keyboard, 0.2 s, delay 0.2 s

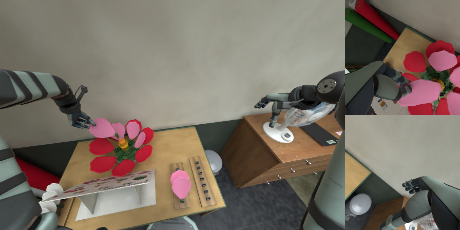R 345 305 307, 0 100 0, 3 0 100, 81, tips 13 -10 103, 18 89 104, 3 90 105, -11 90 102. L -387 429 359, 54 84 5, 84 -54 10, 0, tips 12 -31 104, 20 -40 105, 5 -43 105, -9 -36 46. Base. Camera 826, 0 71 71, 100 0 0

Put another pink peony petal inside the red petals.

L> a29 f23 w1 k3 q4 j1 thumb 1 0 0 index 0 -1 1
